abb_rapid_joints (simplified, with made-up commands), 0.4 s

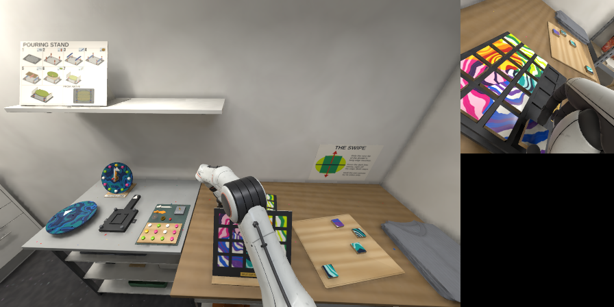R joints -27 49 72 -56 99 106, 648 184 45, -1 6 -100, -20 -98 -6, 23, tips 24 37 155, 25 97 157, 9 64 89, -14 61 80, -31 59 73. Torso joints 500. Base. Camera 33 161 792, 87 2 -50, 3 -100 0
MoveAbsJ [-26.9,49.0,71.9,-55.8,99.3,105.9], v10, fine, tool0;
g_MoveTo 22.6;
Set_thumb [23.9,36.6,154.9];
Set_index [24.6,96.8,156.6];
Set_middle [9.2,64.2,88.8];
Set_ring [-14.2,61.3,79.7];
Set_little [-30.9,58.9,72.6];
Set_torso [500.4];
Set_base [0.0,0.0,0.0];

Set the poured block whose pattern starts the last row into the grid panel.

MoveAbsJ [-27.0,49.6,71.1,-55.3,99.2,105.8], v20, fine, tool0;
g_MoveTo 7.4;
Set_thumb [25.9,46.5,151.9];
Set_index [24.6,87.8,153.6];
Set_middle [9.3,64.2,88.8];
Set_ring [-14.5,61.7,79.3];
Set_little [-30.2,58.9,72.7];
Set_base [0.1,-0.2,0.0];
